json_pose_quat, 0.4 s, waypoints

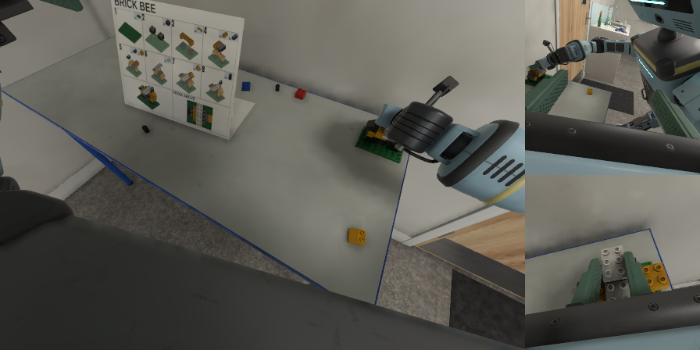R 698 -228 90, 81 -22 -54, -27 -96 -1, 31. L 377 323 370, -13 -99 -7, -99 13 0, 110. Base. Camera 209 18 451, 52 14 -84, 26 -97 0
{"right": {"position": [0.698, -0.228, 0.090], "rotation": [0.062, 0.870, -0.123, 0.474], "gripper": 0.031}, "left": {"position": [0.377, 0.323, 0.370], "rotation": [0.513, 0.480, -0.551, 0.450], "gripper": 0.110}, "base": [0.000, 0.000, 0.000]}

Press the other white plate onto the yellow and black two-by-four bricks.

{"right": {"position": [0.698, -0.228, 0.085], "rotation": [0.064, 0.870, -0.117, 0.475], "gripper": 0.000}, "base": [0.000, 0.000, -0.001]}
